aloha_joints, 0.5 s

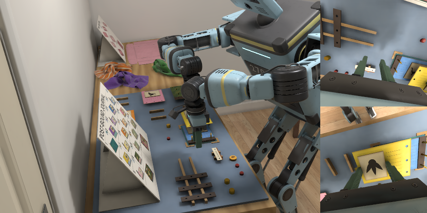R joints 112 30 -87 116 84 -92 104, 423 -85 67, 0 0 -100, 30 95 0, 67. L joints 128 30 -105 93 -83 79 44, 542 141 77, 0 0 -100, -30 -95 0, 36. Torso joints 374. Base. Camera 1072 1084 763, -35 -83 -44, -90 43 -9
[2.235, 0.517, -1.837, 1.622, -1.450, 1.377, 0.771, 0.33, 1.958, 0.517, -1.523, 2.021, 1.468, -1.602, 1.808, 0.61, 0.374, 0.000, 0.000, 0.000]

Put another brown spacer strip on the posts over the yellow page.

[2.198, 0.570, -1.821, 1.332, -1.438, 1.413, 0.435, 0.33, 1.958, 0.455, -1.518, 1.959, 1.465, -1.605, 1.807, 0.53, 0.374, 0.000, 0.000, 0.000]
